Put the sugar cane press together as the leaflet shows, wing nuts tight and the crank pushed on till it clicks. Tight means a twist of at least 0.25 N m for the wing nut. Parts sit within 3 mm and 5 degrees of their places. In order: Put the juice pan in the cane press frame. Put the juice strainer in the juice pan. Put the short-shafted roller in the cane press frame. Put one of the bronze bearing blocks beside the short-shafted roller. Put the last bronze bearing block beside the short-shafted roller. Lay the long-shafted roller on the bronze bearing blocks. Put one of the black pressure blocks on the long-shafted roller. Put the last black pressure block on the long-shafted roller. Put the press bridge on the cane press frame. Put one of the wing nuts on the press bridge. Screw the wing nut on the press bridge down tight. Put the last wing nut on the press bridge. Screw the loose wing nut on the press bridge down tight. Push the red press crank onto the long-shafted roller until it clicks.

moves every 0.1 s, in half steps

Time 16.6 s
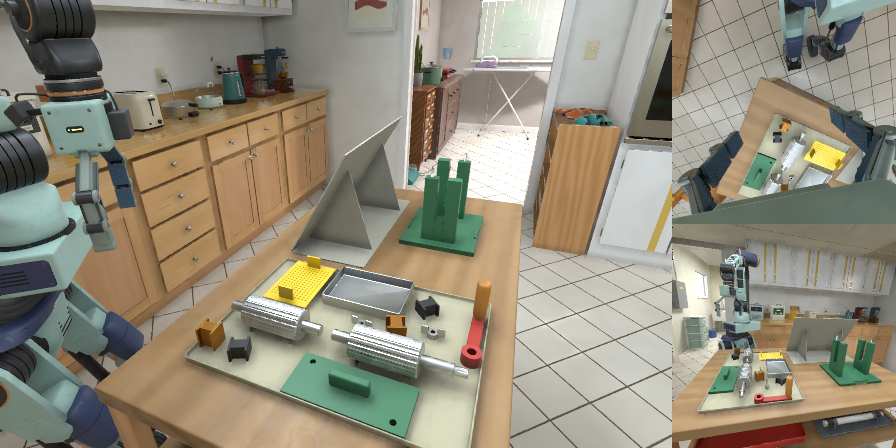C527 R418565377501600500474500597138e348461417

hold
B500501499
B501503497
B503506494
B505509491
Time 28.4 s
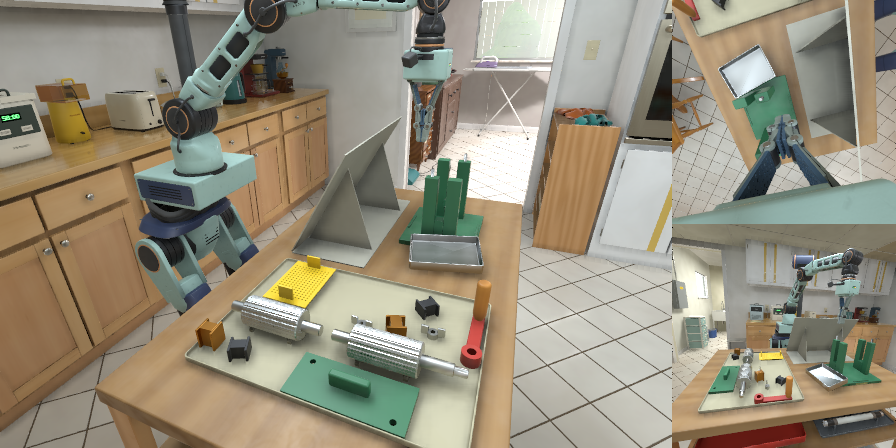C527 R551559477500600500410500543000e465490492

R480524443502494499500
R474542424506492498500
R472558412509488496500
R471572410508484494500
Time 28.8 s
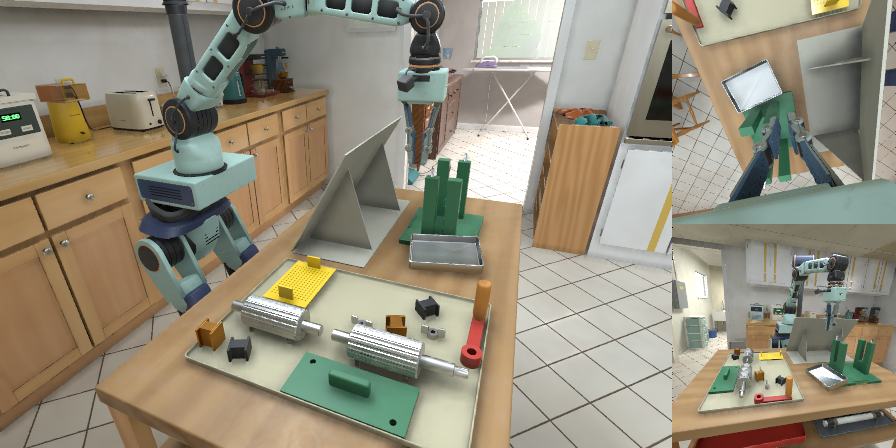C527 R545569460502600505407500536015e461490483

R474588418508484494500
R478598431508484494500
R486604452508484494500
R492598471507488495500
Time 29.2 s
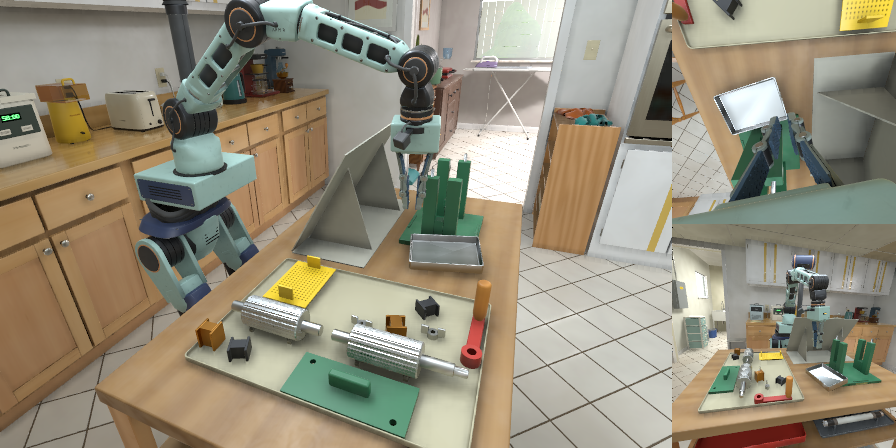C527 R541590446505599512403502524015e459497471

R496578486503492497500
R500554496
R500528500
R500514500
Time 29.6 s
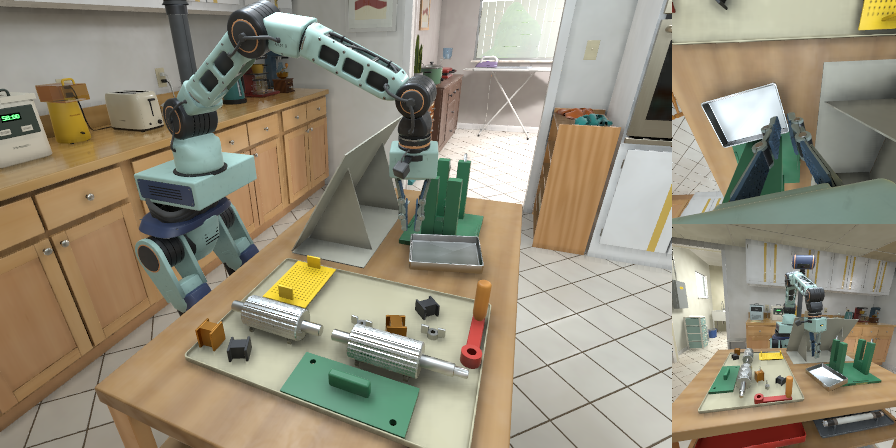C527 R541601445506599513402503522015e461501468

hold
hold
hold
R500514500
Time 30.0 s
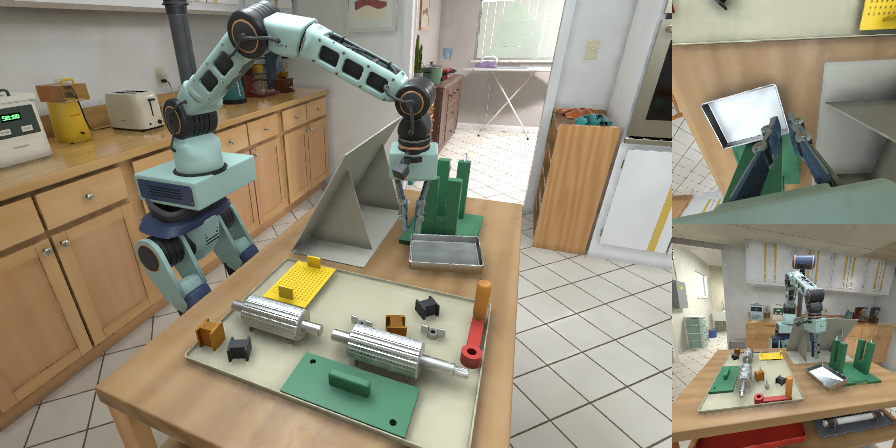C527 R541601445506599513402503522015e461501468

R502530499
R504546498
R504554498
R503550501
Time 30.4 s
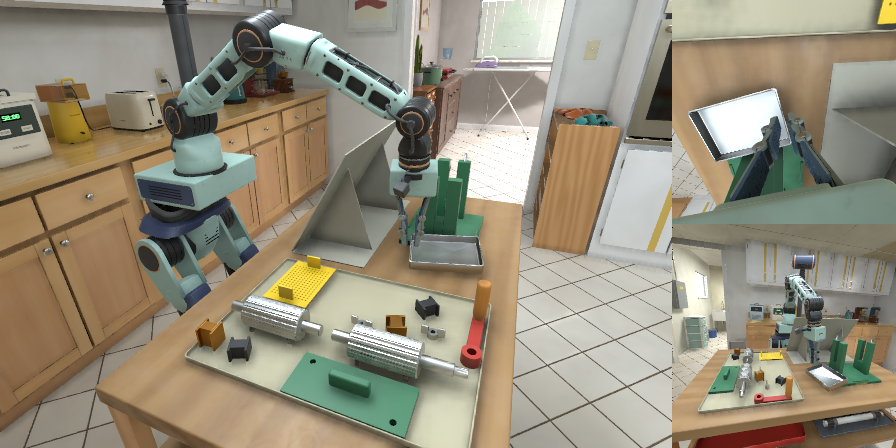C527 R542612445505599513402502522015e463506466

R501536502497498499500
R501526502
R500522500500500500500
R500514500
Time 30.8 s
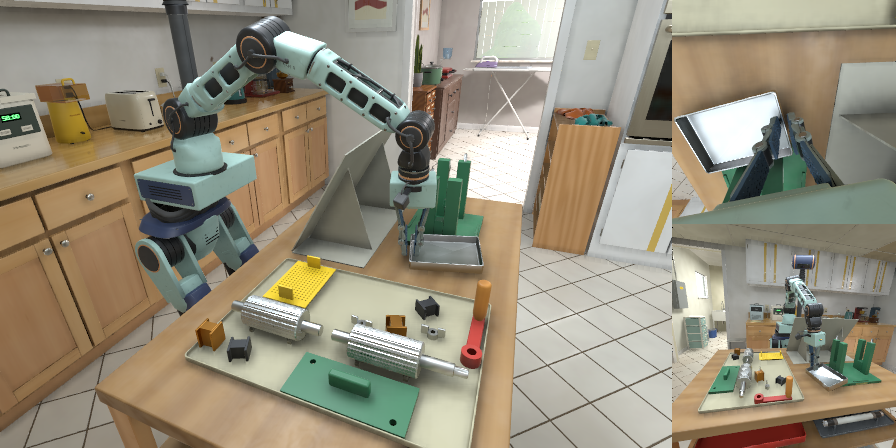C527 R542618445505599512402503521015e465509465

hold
hold
R500500500500500500485
hold
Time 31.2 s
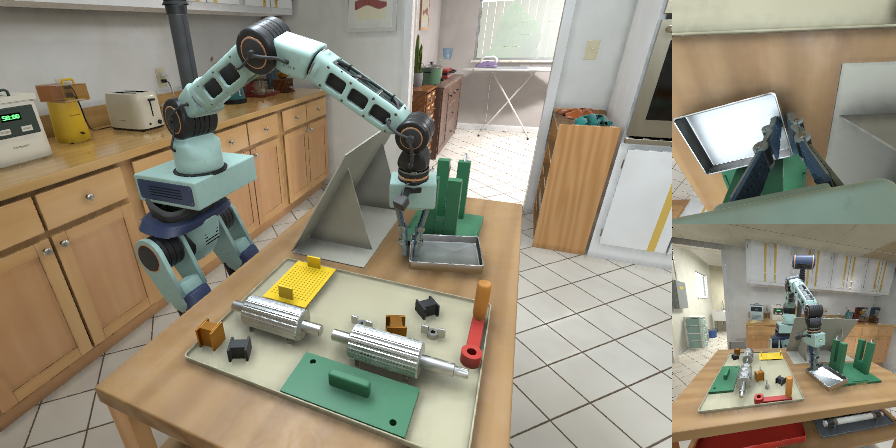C527 R542618445506599512402503521009e465509465

hold
hold
hold
hold
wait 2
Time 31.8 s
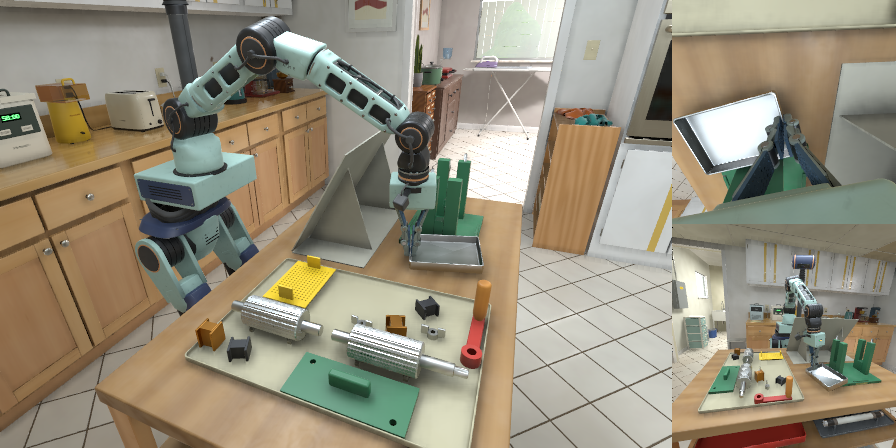C527 R542618445506599512402503522002e465509465

R498488496
R497476493
R495460489
R495446487
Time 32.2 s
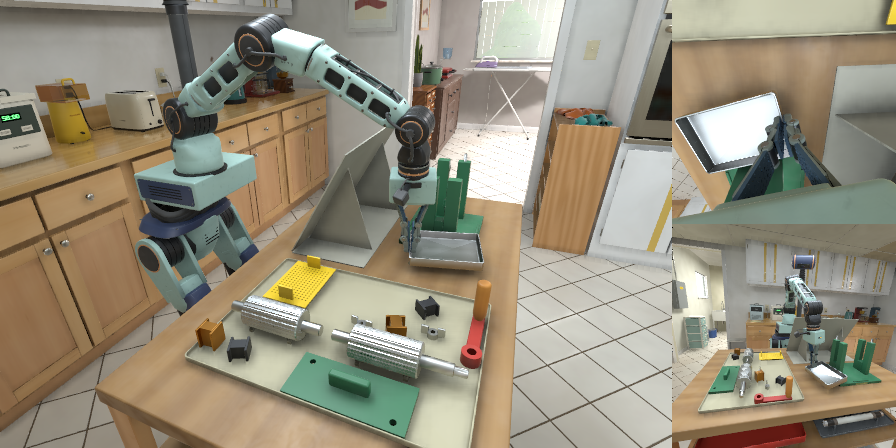C527 R541613444505599512402502521002e464507465

R492422482499502498500
R491404480498504501500
R490386482496506502500
R491382489497508503500
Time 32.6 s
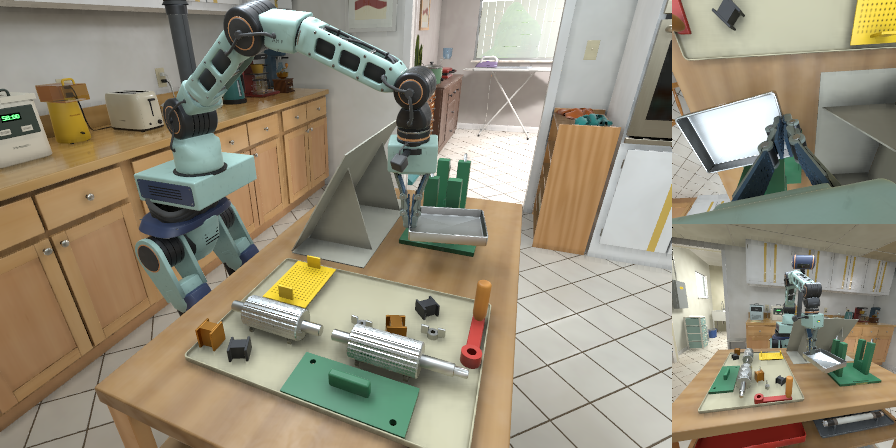C527 R539593440505599511403503524002e459499468

R496382502495510504500
R503384516494510502500
R510390544494510502500
R516406565494510502500
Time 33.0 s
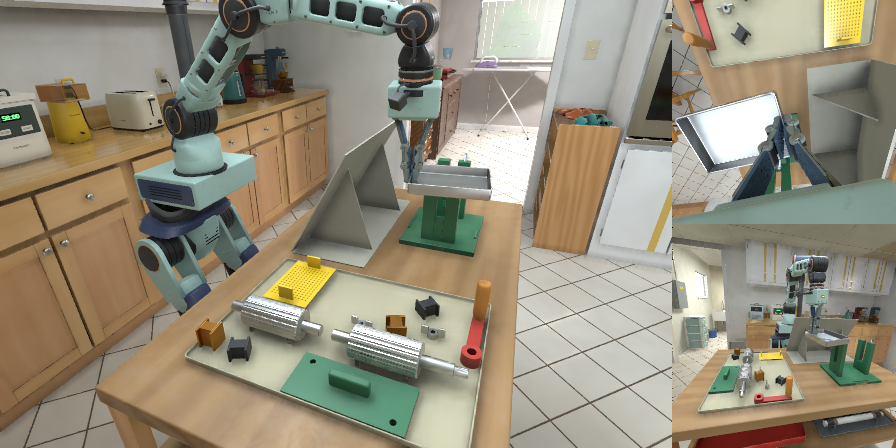C527 R539568444504600507405501531002e456491475

R525432589495510504500
R531456604497510503500
R534478612494510502500
R534496612494510500500
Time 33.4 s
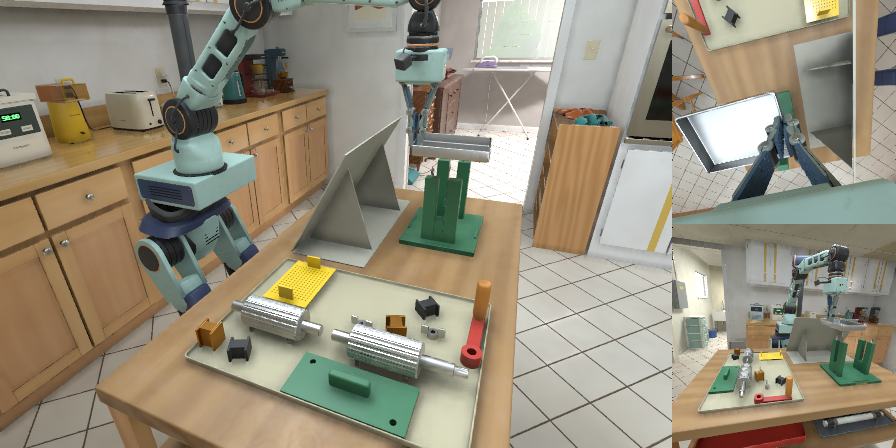C527 R545557466501600502408500539002e460488486

R534512605497508499500
R527520590500504500500
R519528561500502500500
R512528534
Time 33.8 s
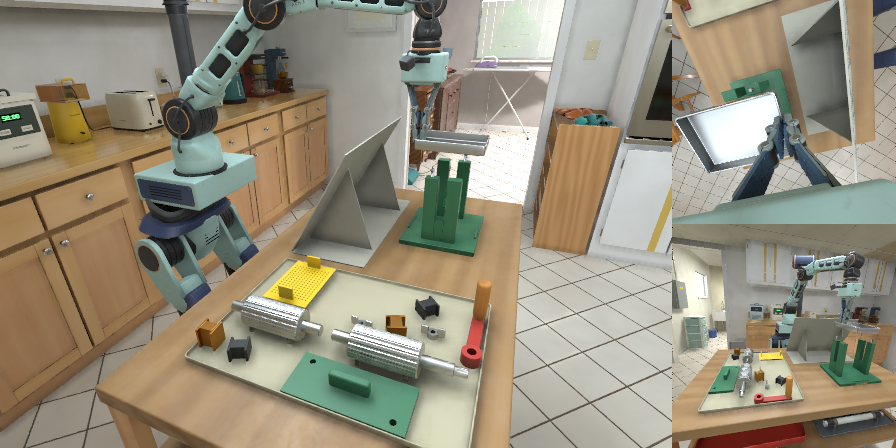C527 R551560484500600501409500542002e464489494

R504520514
R500510504
hold
hold
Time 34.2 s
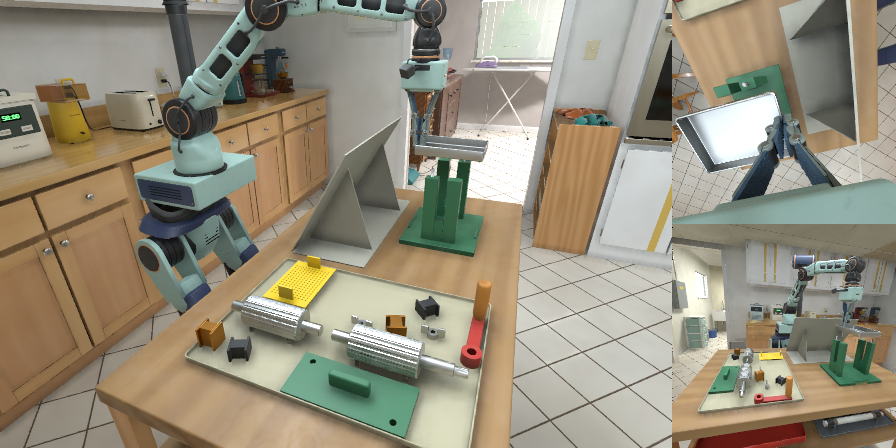C527 R552564487500600501410500543002e464489495

hold
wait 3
R500512500
R500528500499500498500
R499552498
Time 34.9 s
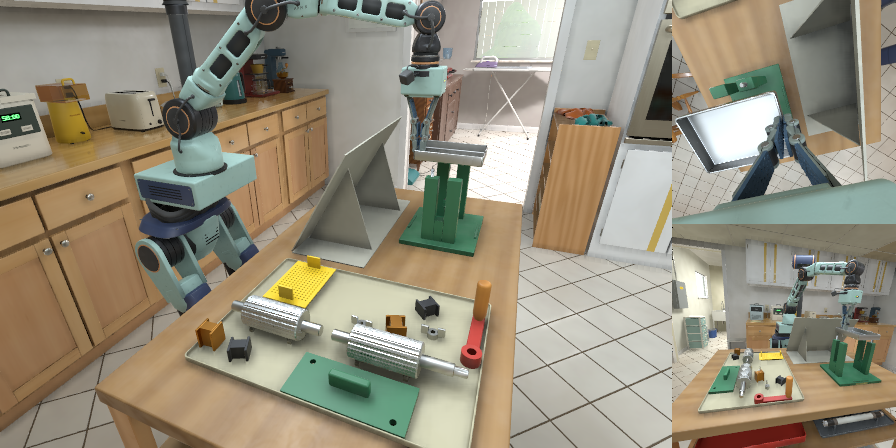C527 R552569487501600501409500542002e464489495

R499572498501500497500
R501590497
R502598499
R500602500
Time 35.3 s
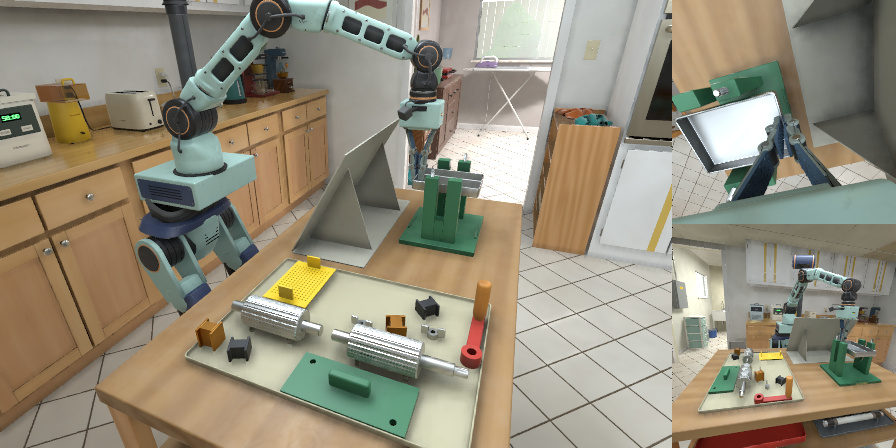C527 R552586486501600501410500543002e467493493

R498600501
R498594501
R500584500
R500564500
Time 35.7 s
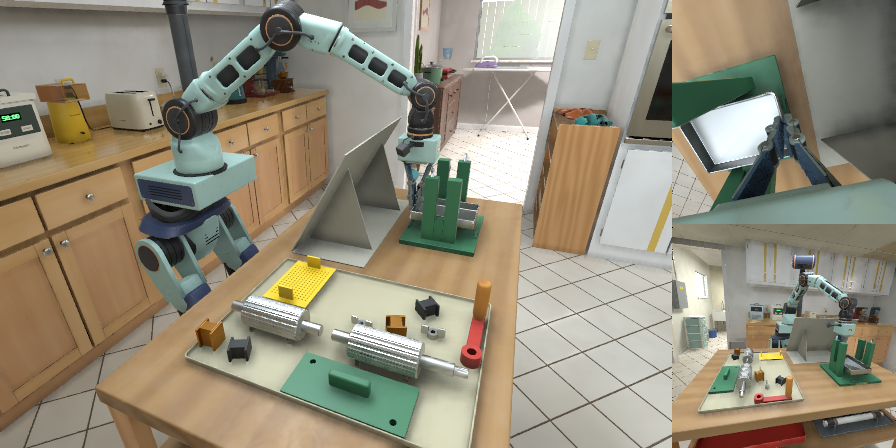C527 R552607487501600501410500543002e472500491

R500546500
R500528500
R500518500
R500508500
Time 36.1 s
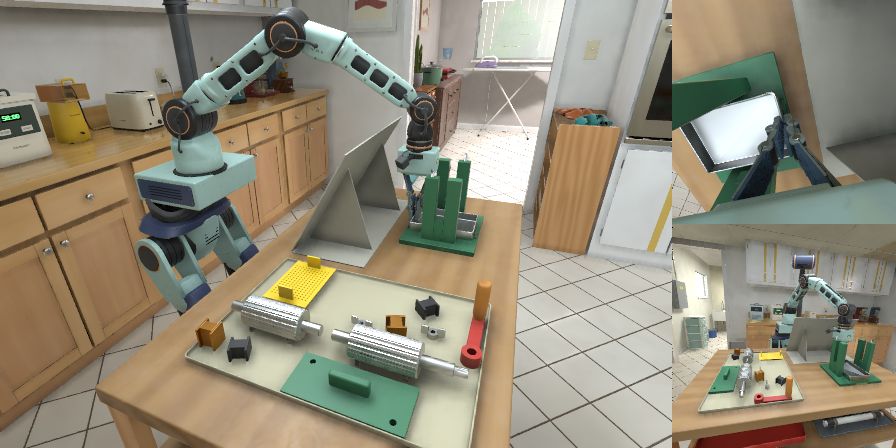C527 R552615486501600501410501543002e474503491

hold
hold
R500500500500500500510
R500500500500500500508
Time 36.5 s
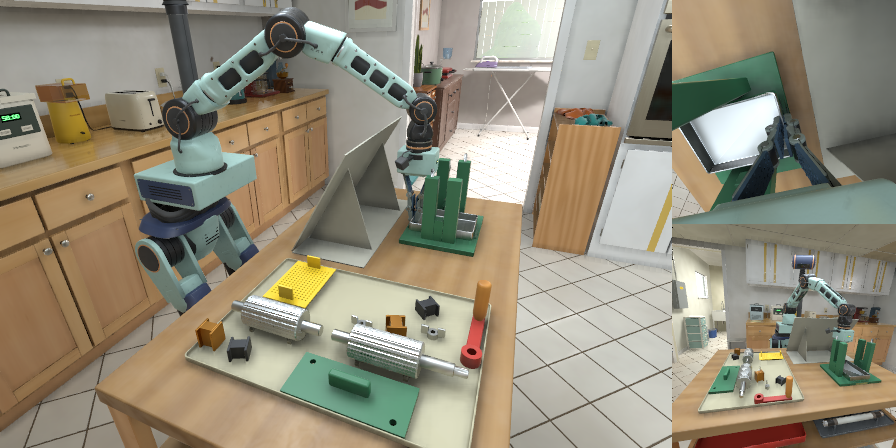C527 R552616486501600501410501543003e474503491

hold
hold
hold
hold
R500488500
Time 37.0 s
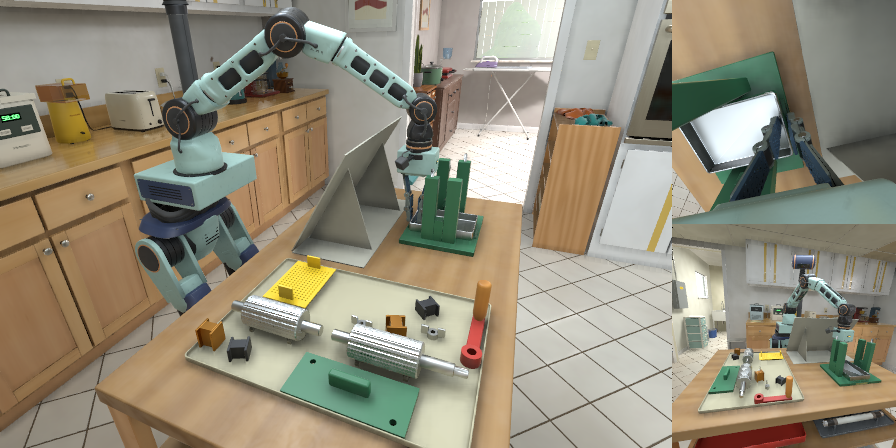C527 R552615486501600501410501543014e474503491

R500472500
R500448500
R498430501
R499408498
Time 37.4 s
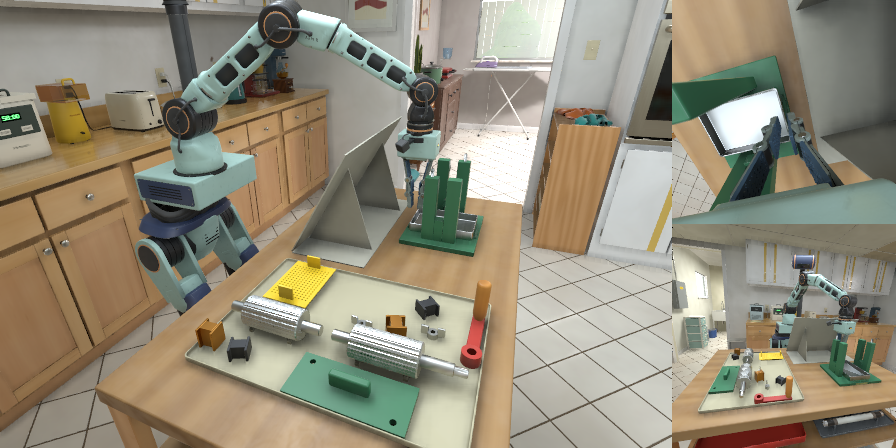C527 R552605487502600501410501543014e471498491

R499390498
R499382498
R498380496
R495394474501504502500
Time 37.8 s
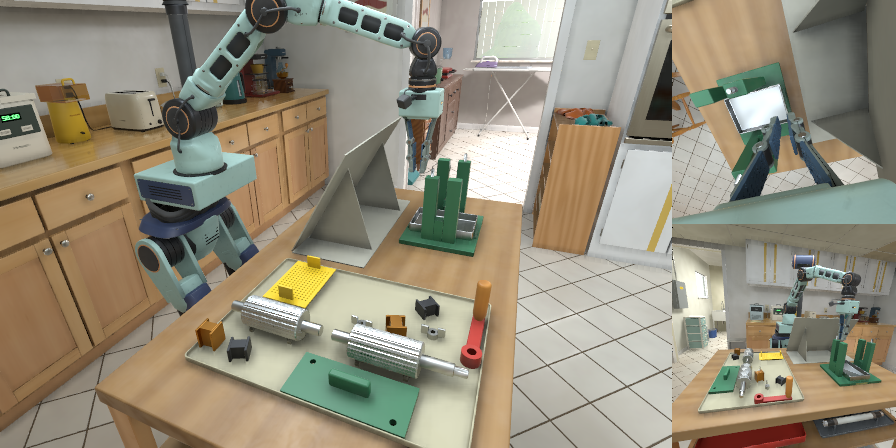C527 R552577486502600501410502543014e465490493

R494414444501508502509
R487450412501516502500
R477480390501528502500
R467498381501540502500
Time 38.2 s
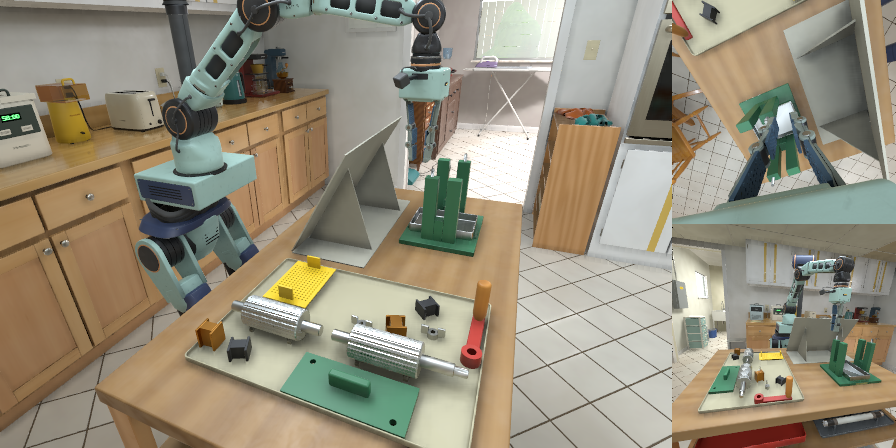C527 R549567469501600501416501554023e462490488

R459506383498546501500
R451512390498550501500
R443516396500550500500
R436518399500550500500
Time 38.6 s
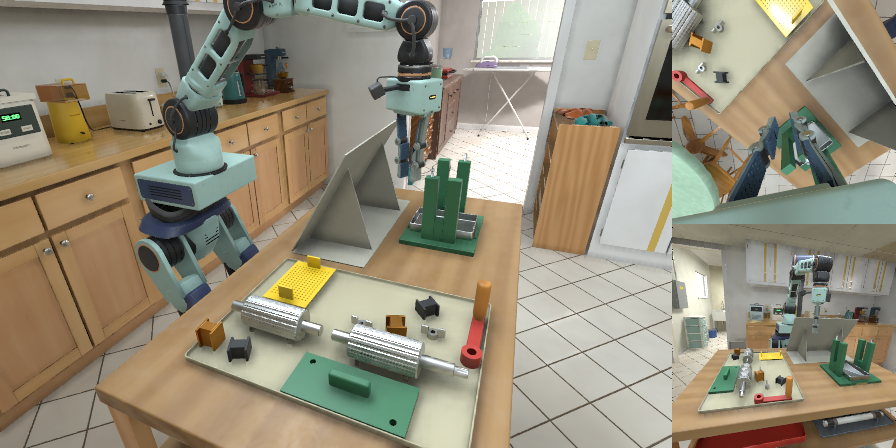C527 R536570442501600501445500583023e458489480

R427520405498550501500
R421524412499552503500
R416526420501552502500
R411528427500550500500
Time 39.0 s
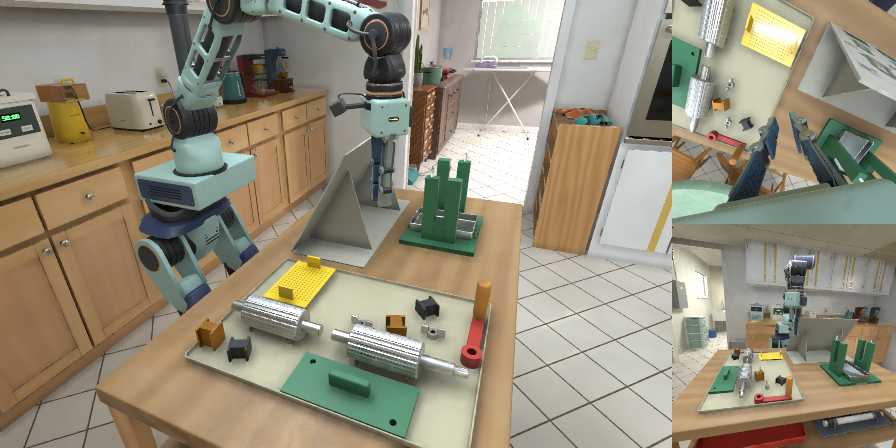C527 R519575423501600501481499598023e450487474

R402530433498550501500
R399530441498550501500
R398534448499550503500
R395538457499548503500
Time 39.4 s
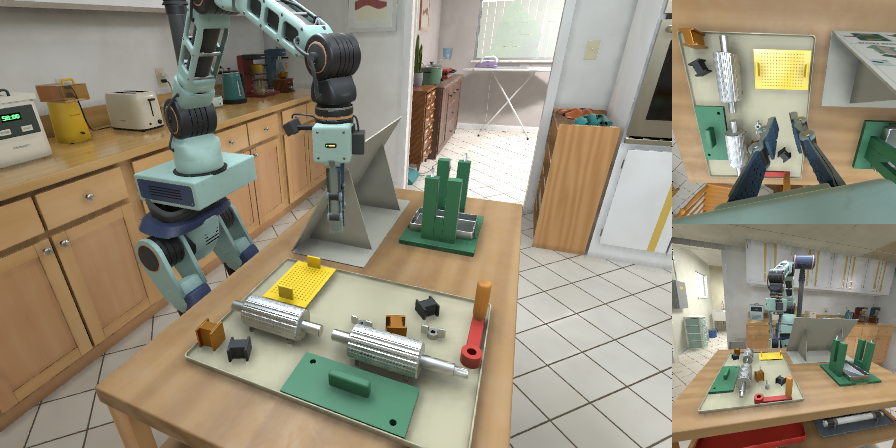C527 R499582411501600500515500599023e442483472

R394542465500544500500
R400544475500534500500
R412548483501522502500
R440544491499512503500
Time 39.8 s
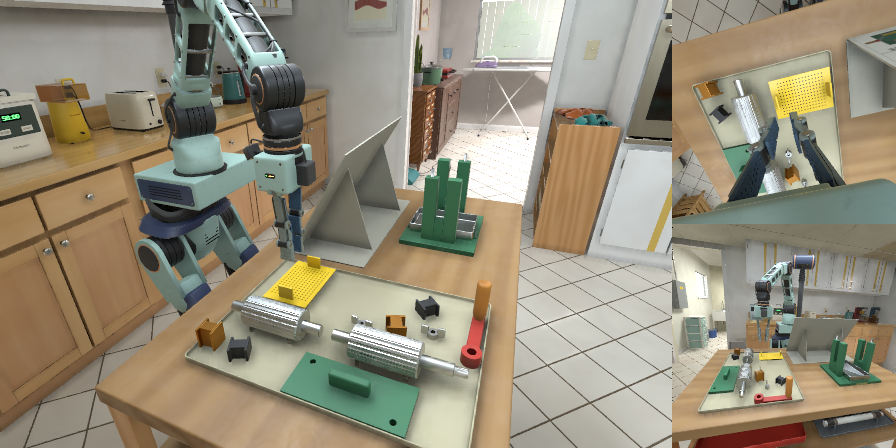C527 R476593405500600500541500591023e435480470

R464536496
R484524498
R494514500500500500500
hold
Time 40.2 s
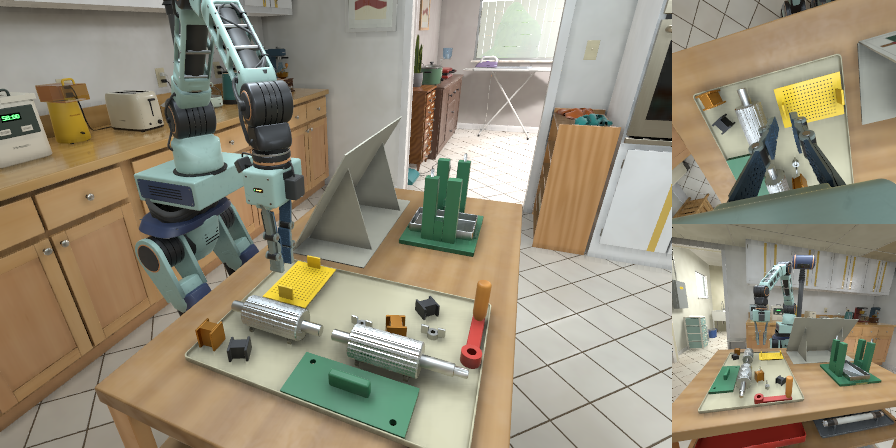C527 R472598405500600500542500591023e435481469

hold
R502500499
hold
R500502500
R500512500
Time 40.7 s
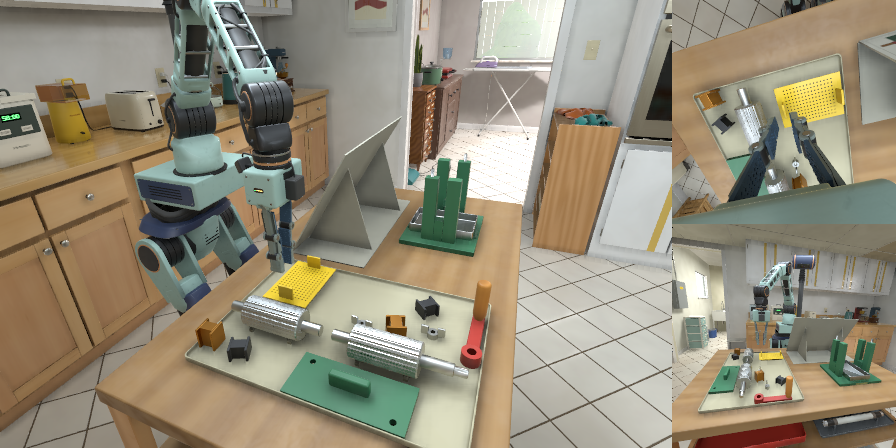C527 R472598404500600500542500591023e435481469

R501528502
R501546502
R501556502
R500548500
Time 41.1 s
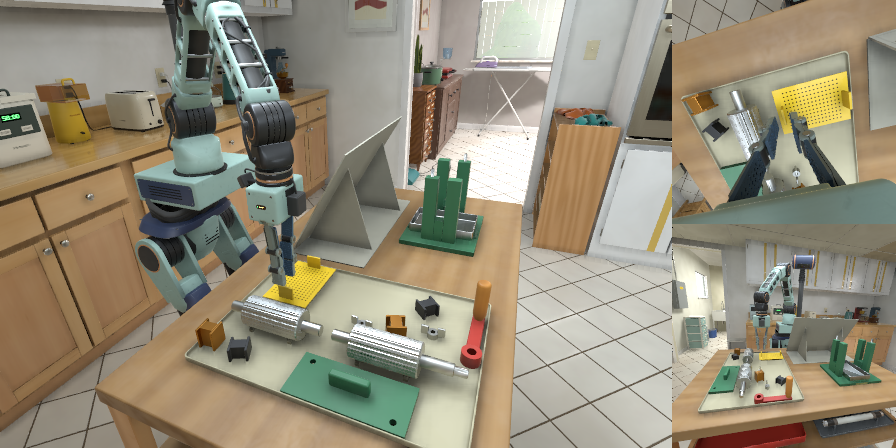C527 R472605405500600500542500591023e437484465

R502536499
R500528500
R500522500
R500512500
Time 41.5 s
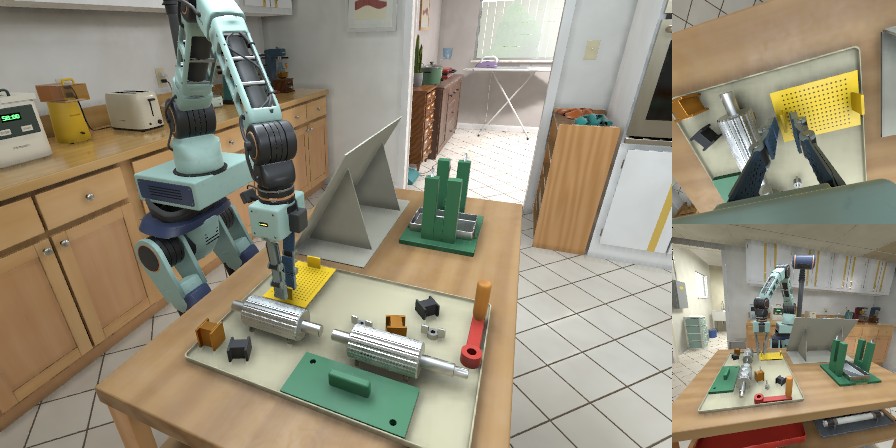C527 R473614405500600500542500591023e439487463

hold
hold
R500500500500500500477
hold
hold
